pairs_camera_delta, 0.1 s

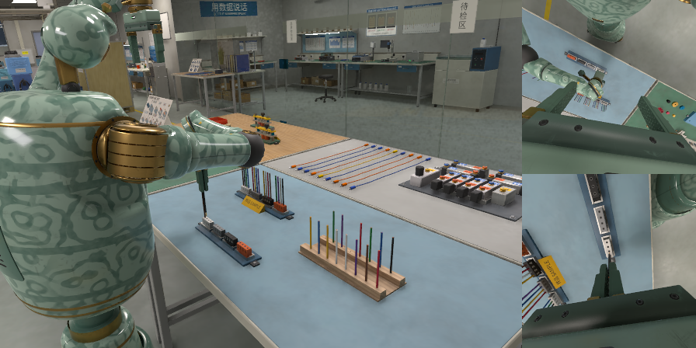R -189 44 1241, 6 94 34, -82 25 -52, 4. L -316 -322 1056, 6 94 34, -75 -18 64, 110. Base. Camera 1405, -6 -94 -34

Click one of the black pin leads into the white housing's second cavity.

R: position x=+1 y=+2 z=+1 grip=-4 | L: position x=+0 y=+0 z=+0 | base forward=+0 left=+0 turn_left=+0.0
